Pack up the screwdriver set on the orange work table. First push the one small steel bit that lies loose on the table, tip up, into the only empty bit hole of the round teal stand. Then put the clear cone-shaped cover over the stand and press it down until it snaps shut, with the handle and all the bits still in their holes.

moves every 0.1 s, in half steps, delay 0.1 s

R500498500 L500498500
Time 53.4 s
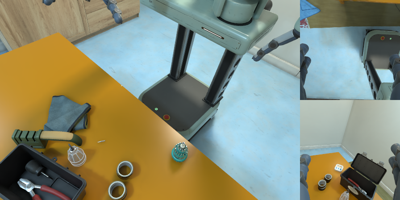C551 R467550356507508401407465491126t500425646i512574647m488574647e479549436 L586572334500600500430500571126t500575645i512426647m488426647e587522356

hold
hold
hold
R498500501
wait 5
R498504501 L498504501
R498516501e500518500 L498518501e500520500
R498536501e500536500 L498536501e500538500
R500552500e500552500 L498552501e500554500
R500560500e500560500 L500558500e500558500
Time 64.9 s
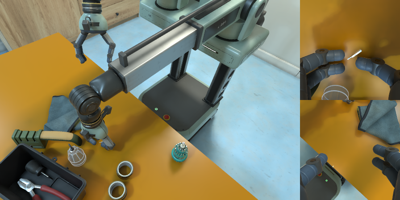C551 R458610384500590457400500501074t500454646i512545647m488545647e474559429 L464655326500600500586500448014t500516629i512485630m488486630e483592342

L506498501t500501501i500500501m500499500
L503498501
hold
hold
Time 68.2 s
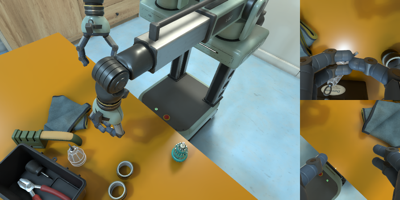C551 R462610381501591458400500497074t500454646i512545647m488545647e475560427 L475627324480598504580519442000t500507629i512495630m488496630e500571341

R595516411500478500500 L642444466520508554500
R600518405502478499500 L651458465518508557500
R603518401502476499500 L653464464513504561500
R604518400502476499500 L653466464506502565500
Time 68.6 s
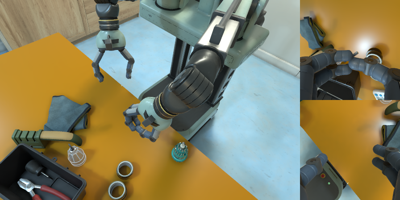C551 R478613365507591460401500485074t500454646i512545647m488545647e484562414 L499617319450585516566549442000t500507629i512495630m488496630e535567333

R606518399500478500500 L651466465500498567500
R607518400500480500500 L651466465494494568500
R606518401500480500500 L650468468488490567500
R606518401500480500500 L647470470484488567500
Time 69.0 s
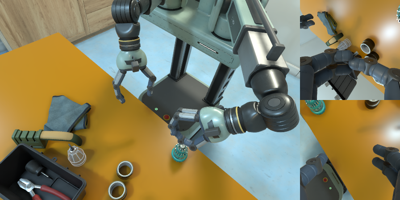C551 R497617348512592462404500472074t500454646i512545647m488545647e496564397 L524611313421559515542571443000t500507629i512496630m488496630e572574329

R603518401500482500500 L636472472479486563500
R600518405500484500500 L625474472476484558500
R593516412500486500500 L606476477476482551500
R584514420500486500500 L591480479478484543500
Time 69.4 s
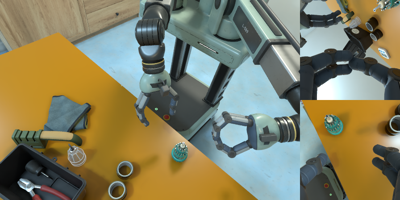C551 R515620331515592464408500462074t500454646i512545647m488545647e508566380 L547606307404527502520575436000t500507629i512496630m488496630e601586331

R573512432500488500500 L573484484481486534500
R562510441500490500500 L557488489483488525500
R548508453 L534492495
R538504464500496500500 L515494497495496508500
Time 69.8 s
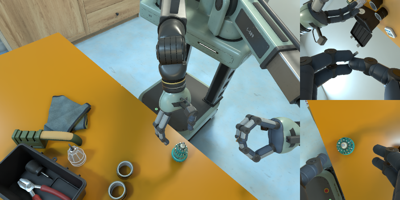C551 R528623319517592466411500455074t500454646i512545647m488545647e518568366 L560603304401507491511570429000t500507629i512496630m488496630e614594334

R522502479
R511500491 L498498501
R502498499497498499500
hold
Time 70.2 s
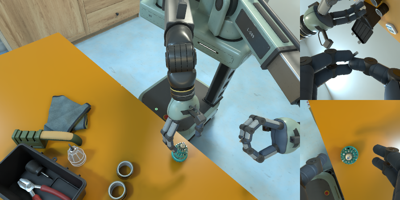C551 R532624315518592466411500454074t500454646i512545647m488545647e522569361 L561602304401504490510569429000t500507629i512496630m488496630e616596334

hold
R498498501500500500500
hold
L497498502
L495498503
hold
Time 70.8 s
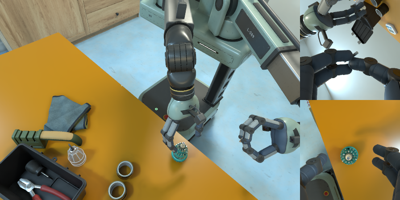C551 R532623315518592465411500454074t500454646i512545647m488545647e522569361 L561603304401504490510569429000t500507629i512496630m488496630e616596334

hold
hold
R499520506500494500500t500505500i500495500m500495500
R499546510500490500500
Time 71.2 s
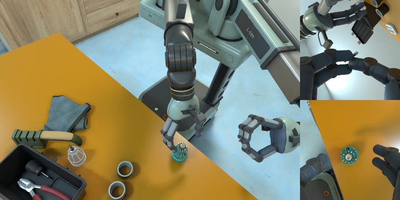C551 R532624315518592465411500453074t500454646i512545647m488545647e522569361 L561603304401505490510569429000t500507629i512496630m488496630e616596334

R499570510500490500500
R500580507500492500500t500505500i500496500m500496500
R499578506t500500499i500499500m500499500
R499572503t500500499
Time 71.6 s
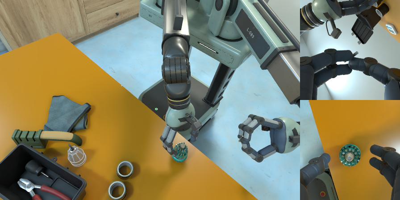C551 R532635316520592467414500449063t500460646i512540647m488540647e522577362 L561603304401505490510569429000t500507629i512496630m488496630e616596334

R498560501t500499500
R498548501
R498530501
hold
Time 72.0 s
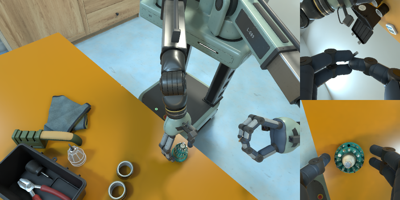C551 R532646316520592467414500448064t500459645i512540647m488540647e521587362 L561603304401505490510569429000t500507629i512496630m488496630e616596334

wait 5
R498496501
hold
R498496501
hold
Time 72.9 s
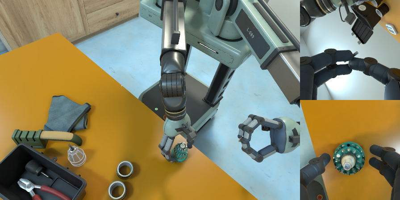C551 R532647316520592467414500448064t500459646i512540647m488540647e521589362 L561603304401505490510569429000t500507629i512496630m488496630e616596334

hold
Rt500505500i500495500m500495500
hold
Rt500505500i500495500m500495500
Rt500505500i500495500m500495500
Rt500505500i500495500m500495500
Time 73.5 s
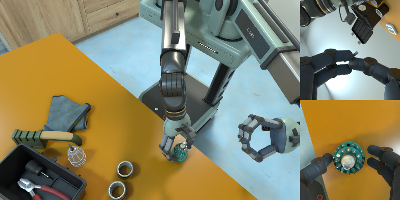C551 R532647316520592467414500448055t500463646i512536647m488536647e521589362 L561603304401505490510569429000t500507629i512496630m488496630e616596334

Rt500505500i500495500m500495500
Rt500505500i500495500m500495500
Rt500505500i500495500m500495500
Rt500505500i500495500m500495500
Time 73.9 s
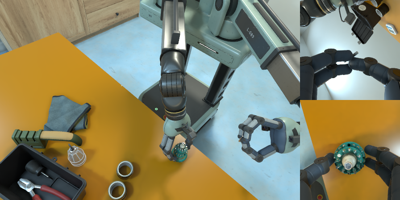C551 R532647316520592467414500448045t500468646i512530647m488530647e521589362 L561603304401505490510569429000t500507629i512496630m488496630e616596334

Rt500501500i500499500m500495500
Rt500503499i500498499m500498499
Rt500508498i500495499m500495499
Rt500513497i500491498m500493498
Rm500492498
Rt500512497i500491498m500491498 Li500503499
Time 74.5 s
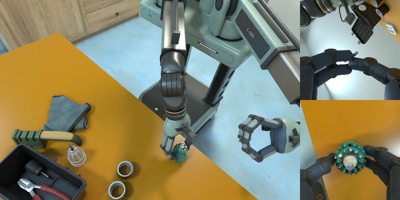C551 R532647316520592467414500448040t500471646i512528647m488528647e521589362 L561603304401505490510569429000t500507629i512496630m488496630e616596334

hold
hold
R498470501499492498500
R497440502499480498500
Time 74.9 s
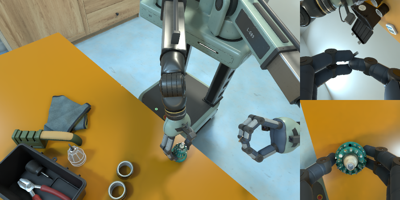C551 R532647316520592467415500448040t500471646i512528647m488528647e521589362 L561603304401505490510569429000t500507629i512496630m488496630e616596334

R489406509498466497500
R480390517494454494500 L495496503
R463396535487444487500 L479494518500504500500
R450412551483438480500 L458492539500508500500
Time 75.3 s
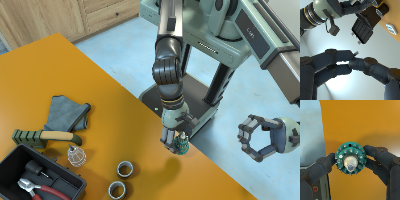C551 R530632318529591470427500432039t500471646i512528647m488528647e517578361 L561602304401504490510569429000t500507629i512496630m488496630e616596334

R441432559482438476500 L435488561500512500500
R441446557484442475500 L418486576499516498500
R448456548488450477500 L406486587499520498500
R454464539491456479500 L400488588500522500500
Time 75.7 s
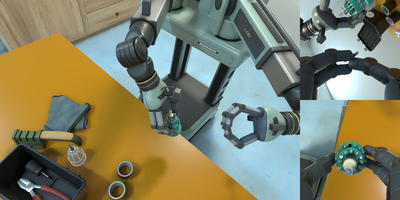C551 R521620328550583475456500410039t500471646i512528647m488528647e499571367 L549601315400505498505569428000t500507629i512496630m488496630e608594340

R463472531494466483500 L398496577502524499500
R470478524496472486500 L398504560503526501500
R482486516 L407512540504524500500
R491492508500492496500 L417516527504522500500
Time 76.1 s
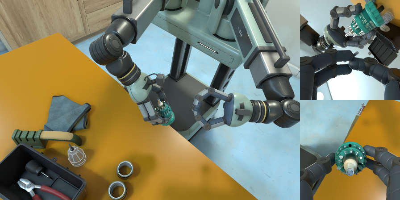C551 R515615333563576483475500403039t500471646i512528647m488528647e486570367 L532601328401505512495570429000t500507629i512496630m488496630e594593345

L433516517504518500500
L447514513503514501500
L468508509
hold
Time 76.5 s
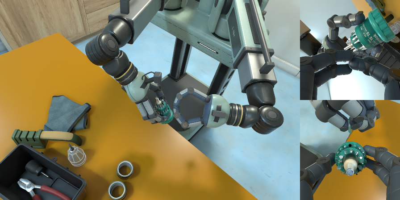C551 R515615334564575485477500403039t500471646i512528647m488528647e484570367 L521604331403504523487572431000t500507629i512496630m488496630e583596342

hold
L498498501
hold
hold
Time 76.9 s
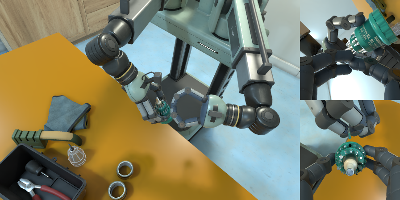C551 R515615334564575485477500403039t500471646i512528647m488528647e484570367 L519604331403504523487572432000t500507629i512496630m488496630e581597342

L494502502
L491506504
L488508503
L491506504
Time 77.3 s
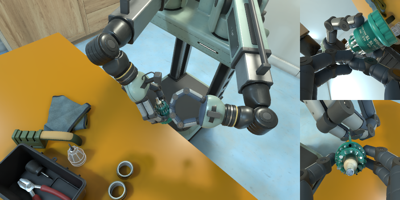C551 R515615334564576485477500403039t500471646i512528647m488528647e484570367 L518605331403504523487572432000t500507629i512496630m488496630e581597342

L492504503
hold
hold
hold
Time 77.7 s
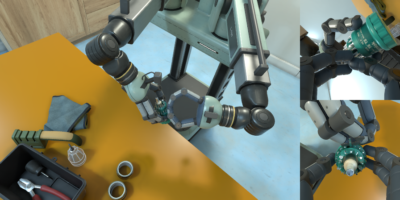C551 R515615334564576485477500403039t500471646i512528647m488528647e484570367 L517606332403504523487572432000t500507629i512496630m488496630e580598342

L501498502
L502498503
L502500503
L501502502
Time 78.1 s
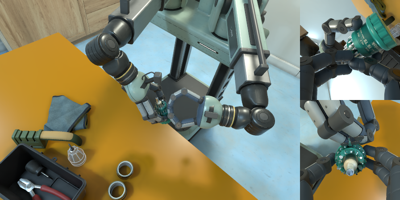C551 R515615334564575485477500403039t500471646i512528647m488528647e484570367 L518606332403504523487572431000t500507629i512496630m488496630e580598342

L500504500
L500504500
L501504502t500498500i500503498
hold
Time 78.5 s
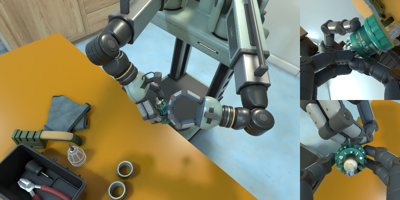C551 R515615334564576485477500403039t500471646i512528647m488528647e484570367 L518607332403504523487572431000t500507629i512496630m488496630e580599342

hold
L500500500
hold
hold
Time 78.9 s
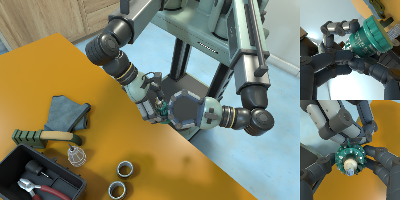C551 R515615334564576485477500403039t500471646i512528647m488528647e484570367 L518607332403504523487572432000t500506629i512496630m488496630e580599342

hold
hold
hold
Lt500499500i500502499
